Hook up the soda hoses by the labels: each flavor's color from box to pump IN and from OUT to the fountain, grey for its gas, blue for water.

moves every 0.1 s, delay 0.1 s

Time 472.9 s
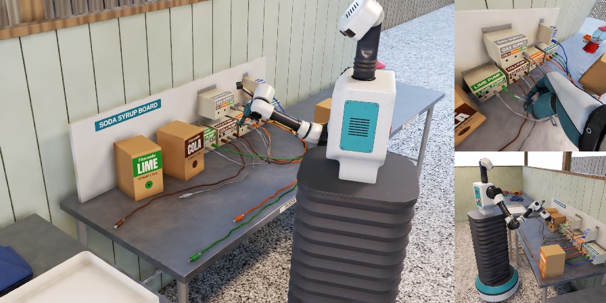C525 R516699749455589511526501597003t515535624i516560625m507545562r490543556l478542551e600692695

R496499537501519500500t502517494i503483493
R495499536501520500500t502520493i503480492
R495500536501519500500t502523491i504478491
R495503538501514500500t503525489i505475489
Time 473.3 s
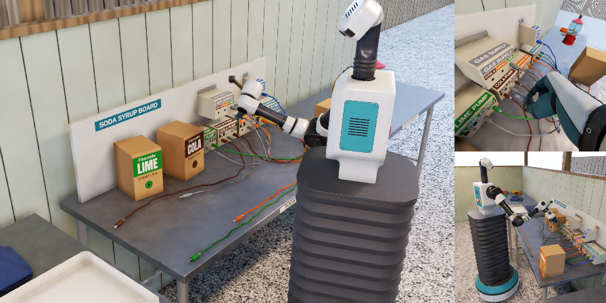C525 R514699768461588525555501583002t515535624i516560625m507545563r490543556l478542551e582687698

R495506537501507500500t503528488i505473487
R493506530501503500500
R491504521t503527488
R490502513
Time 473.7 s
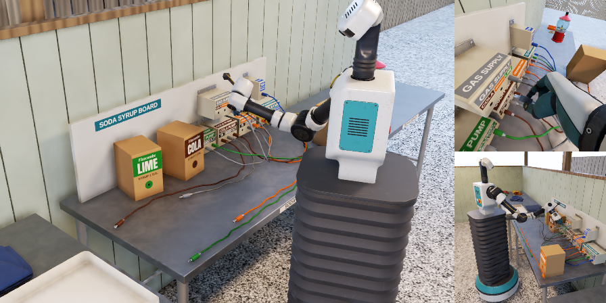C525 R511702783464588530564500577002t515536624i517560625m507545563r490543556l478542551e573681700

R491500508
R495499503t503524490i503475489
R499498500500500500500t502516494i502483493m500500499
Rt501511496i500487495
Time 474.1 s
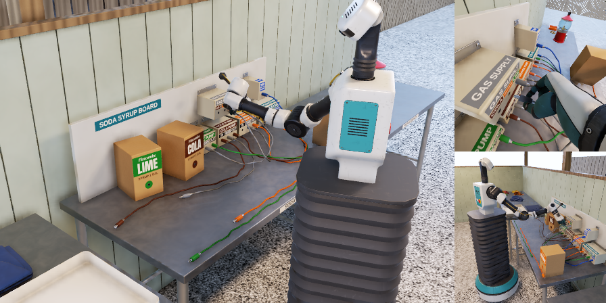C525 R508703786464588530564500577002t515536624i518560625m507545563r490543556l478542551e570678700

Rt502511496
Rt502512496i501487496
hold
R501498498
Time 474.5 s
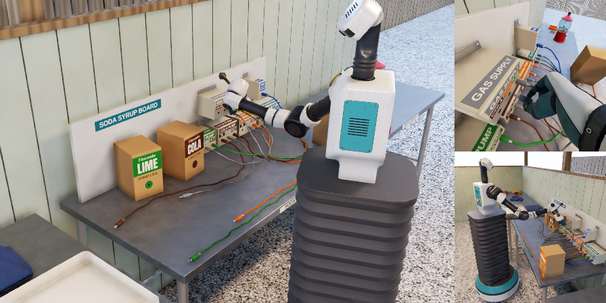C525 R508703786464588530564500577003t516535624i516560625m507545562r490543556l478542551e570678701

hold
R502497498
hold
hold
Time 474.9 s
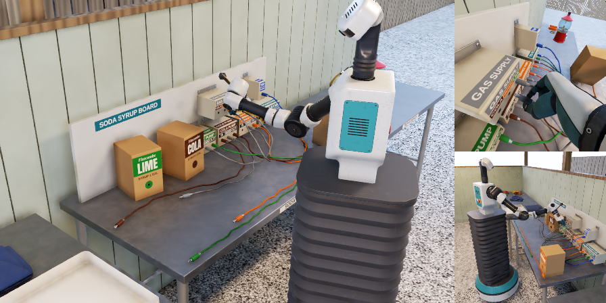C525 R508703786464588530564500577003t516535624i516560625m507545562r490543556l478542551e570678701

hold
R498497500497500497500
R496497502495499493500
R495496502494499492500t500514496i502486495m500500501
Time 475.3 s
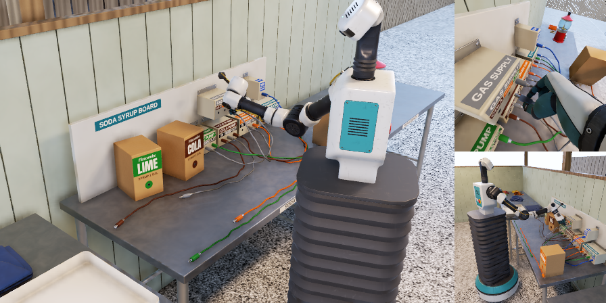C525 R508703786466590527564500577003t516535624i516560625m507545562r490543556l478542551e569677701

R496497502494500492500t500512496i502487495
R497497502
R497497501
R498498501500499500500
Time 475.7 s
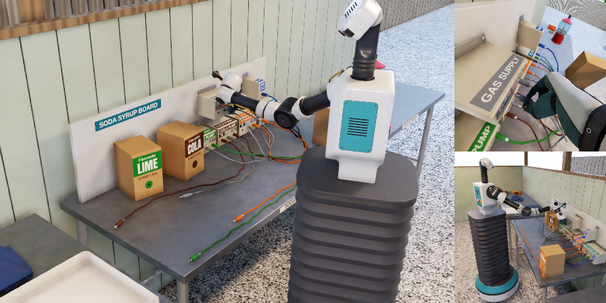C525 R506703788474594521563500577003t516534624i516560625m507545563r490543556l478542551e560669701

R499497501
R499497500500500500500
R499497500
R498498500
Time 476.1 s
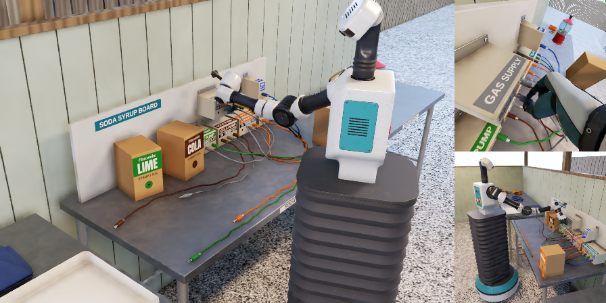C525 R505703788474594520563500578003t515534624i516560625m507545563r490543556l478542551e558668701

R499498500
Rt502514495i502486495
Rt503517494i503483493
Rt503520493i503480492
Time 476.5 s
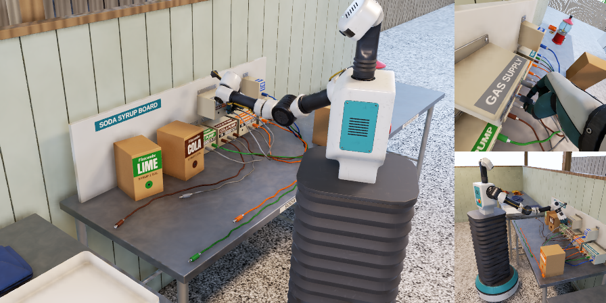C525 R505703789475595520563500578002t514535624i516560625m507545563r490543556l478542551e558667701

Rt504522492i504477491
Rt504526489i505474488
R502497497t505527488i506472487
R503497495i503471486
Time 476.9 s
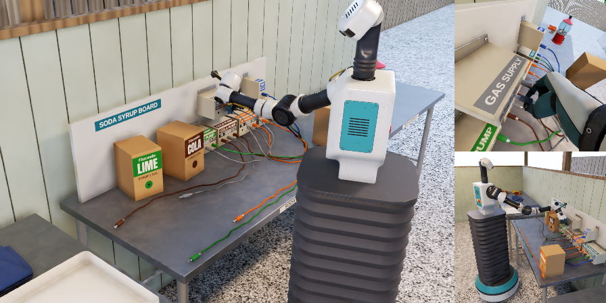C525 R505703789474594521563500578001t515536624i516560625m507545563r490543556l478542551e558668701

Rt504523490i504475488
Rt502515495i503482494m500500499
Rt502511497i502487496
hold
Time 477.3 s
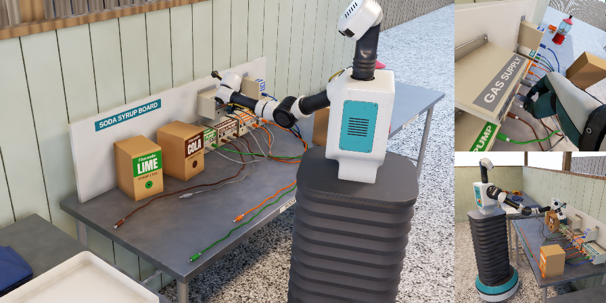C525 R505703788474594521563500578002t515536624i516560626m507545562r490543556l478542551e559669701

Rt502512496i502487495
Rm500500501
hold
hold
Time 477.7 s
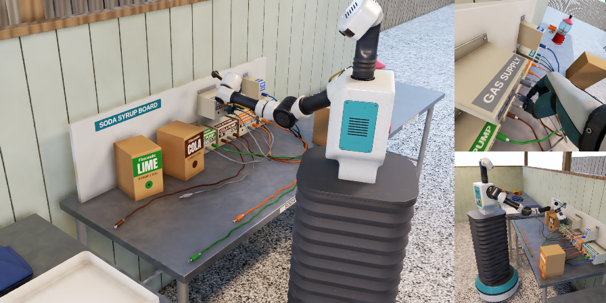C525 R505703788474594521563500578003t516534624i516560625m507545562r490543556l478542551e559669701

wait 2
R501499499
R501500500
R500500500
R499498500
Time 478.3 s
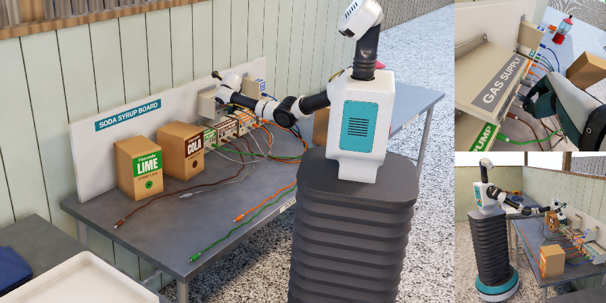C525 R505703788474594520563500578003t516535624i516560625m507545563r490543556l478542551e559669701

R498498500
R499498500
hold
hold
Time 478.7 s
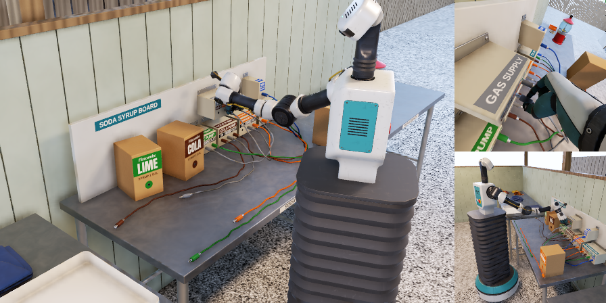C525 R504704789474594521563500578003t516535624i516560625m507545563r490543556l478542551e558667701

hold
R500497499500501500500
R499496500500502500500t501511496i502489496
R498495500500503500500
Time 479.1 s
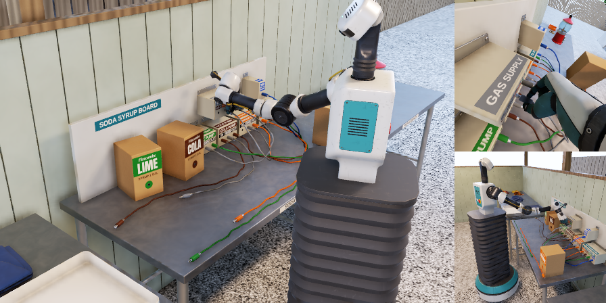C525 R504703789475595521564500577003t515534624i516560625m507545563r490543556l478542551e557666701

R497495500500503500500t501513496i502487496
R496495501501503500500t502516495i502484494
R496497501501503501500t503518494i503482493
R495497501t505519493i504479492
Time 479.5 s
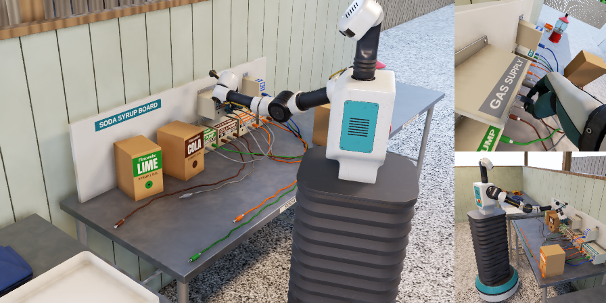C525 R503703790476595522568500574002t513536624i515560625m507545563r490543556l478542551e553662701

R495497501500501500500t506521492i504477490
R495497501t507522492i505476490
Ri501476489
hold
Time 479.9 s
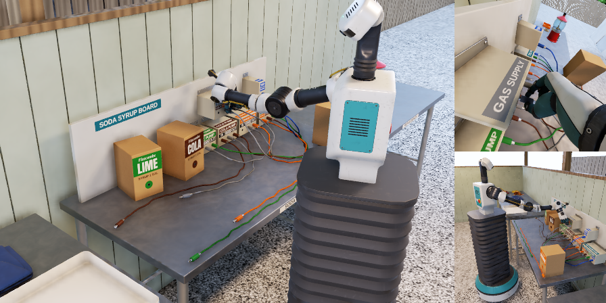C525 R502703791476595522569500573001t512536624i516559625m507545563r490543556l478542551e551659701

Rt509522491i504478490
hold
R499498498501500501500
R498500498i496476489
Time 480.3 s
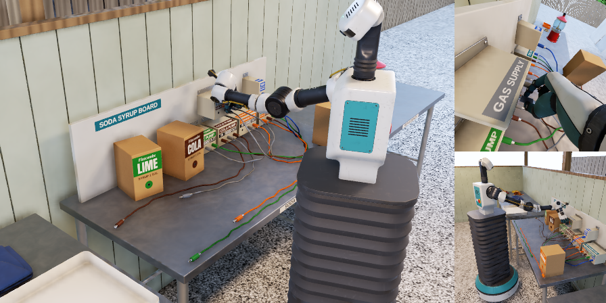C525 R503703791477595523569500572000t514537623i526557625m507545563r490543556l478542551e551659701

Rt507520492i494478490
R500504497t500508497i494489496r500500501
Rt500504499i498491497m500500501r500499501l501499501
Rt499498501i498497499m500499503r500499502l501499502
